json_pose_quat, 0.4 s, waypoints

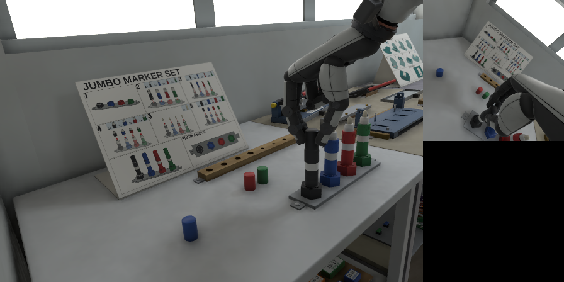R 458 176 986, 2 2 -100, 97 26 3, 13, tips 21 47 176, 33 82 178, 8 81 177, -15 61 79, -31 60 72. Base. Camera 60 553 1167, 87 -37 -32, -42 -90 -10
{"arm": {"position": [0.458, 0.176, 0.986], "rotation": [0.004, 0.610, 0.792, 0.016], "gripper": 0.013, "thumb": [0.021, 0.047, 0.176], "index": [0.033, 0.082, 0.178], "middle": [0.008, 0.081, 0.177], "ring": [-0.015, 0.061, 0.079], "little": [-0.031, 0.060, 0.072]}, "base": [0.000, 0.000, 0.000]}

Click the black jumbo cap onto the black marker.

{"arm": {"position": [0.455, 0.175, 0.972], "rotation": [-0.001, 0.610, 0.792, 0.008], "gripper": 0.000, "thumb": [0.025, 0.082, 0.162], "index": [0.030, 0.063, 0.171], "middle": [0.007, 0.065, 0.170], "ring": [-0.014, 0.060, 0.079]}}
